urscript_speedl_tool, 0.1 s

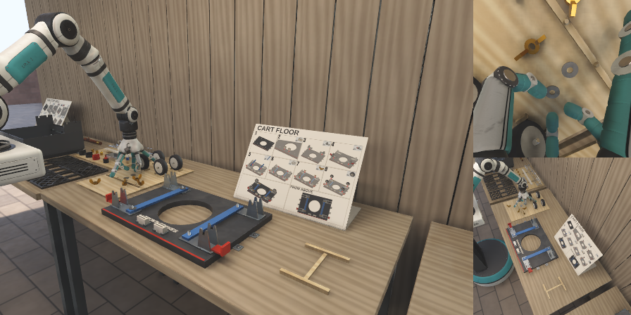R -464 434 1273, 0 100 0, -74 0 67, 34, tips 0 -25 133, 113 -36 129, 14 20 133, -14 20 133, -112 -36 129. Base. Camera 464, 0 28 96, 100 -1 0

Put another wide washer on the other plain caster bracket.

speedl(in_tool([0.002, 0.000, 0.080, 0.00, 0.00, 0.00]), a=5)
rq_move(201)
set_thumb([0.000, 0.000, 0.000])
set_index([0.000, 0.000, 0.000])
set_middle([0.000, 0.000, 0.000])
set_ring([0.000, 0.000, 0.000])
set_little([0.000, 0.000, 0.000])
set_base([0.000, 0.000, 0.00])
